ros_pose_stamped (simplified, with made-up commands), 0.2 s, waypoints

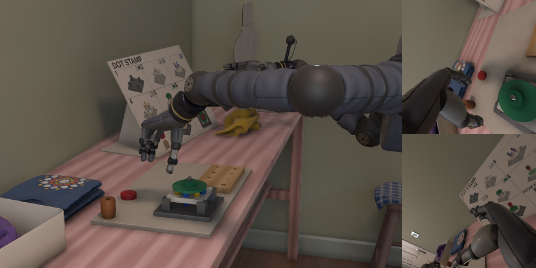R 596 -226 261, 14 99 6, 99 -14 -3, 96, tips 15 -12 123, 21 106 124, 4 106 125, -13 107 122, -28 104 102. L 580 375 135, 17 20 -96, -89 46 -6, 75, tips 15 -2 125, 24 -89 125, 6 -93 125, -10 -40 66, -21 -39 59. Base. Camera -49 1543 562, 39 -88 -26, -91 -41 0
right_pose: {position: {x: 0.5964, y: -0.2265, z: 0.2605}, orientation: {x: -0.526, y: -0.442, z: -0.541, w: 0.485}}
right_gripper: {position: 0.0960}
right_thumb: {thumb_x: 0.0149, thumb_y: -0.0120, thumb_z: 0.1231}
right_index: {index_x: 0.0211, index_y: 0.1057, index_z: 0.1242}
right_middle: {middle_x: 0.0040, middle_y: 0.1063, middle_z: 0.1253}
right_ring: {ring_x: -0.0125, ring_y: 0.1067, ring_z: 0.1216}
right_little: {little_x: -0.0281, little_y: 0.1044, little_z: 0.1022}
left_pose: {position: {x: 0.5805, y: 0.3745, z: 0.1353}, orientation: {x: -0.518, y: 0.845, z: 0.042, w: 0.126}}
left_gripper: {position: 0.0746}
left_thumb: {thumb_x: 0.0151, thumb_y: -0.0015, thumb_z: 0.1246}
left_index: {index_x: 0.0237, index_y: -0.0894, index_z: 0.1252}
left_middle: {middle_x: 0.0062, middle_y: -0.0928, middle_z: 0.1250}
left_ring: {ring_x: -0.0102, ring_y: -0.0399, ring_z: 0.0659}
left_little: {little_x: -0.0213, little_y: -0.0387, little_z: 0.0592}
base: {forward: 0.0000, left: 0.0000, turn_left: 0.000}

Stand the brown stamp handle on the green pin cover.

right_pose: {position: {x: 0.5967, y: -0.2265, z: 0.2603}, orientation: {x: -0.526, y: -0.442, z: -0.541, w: 0.485}}
left_pose: {position: {x: 0.6068, y: 0.3948, z: 0.1329}, orientation: {x: -0.569, y: 0.816, z: 0.034, w: 0.096}}
left_gripper: {position: 0.0551}
left_thumb: {thumb_x: 0.0151, thumb_y: -0.0127, thumb_z: 0.1242}
left_index: {index_x: 0.0238, index_y: -0.0808, index_z: 0.1252}
left_middle: {middle_x: 0.0062, middle_y: -0.0808, middle_z: 0.1251}
left_ring: {ring_x: -0.0103, ring_y: -0.0399, ring_z: 0.0658}
left_little: {little_x: -0.0214, little_y: -0.0390, little_z: 0.0592}
base: {forward: 0.0001, left: 0.0000, turn_left: 0.000}
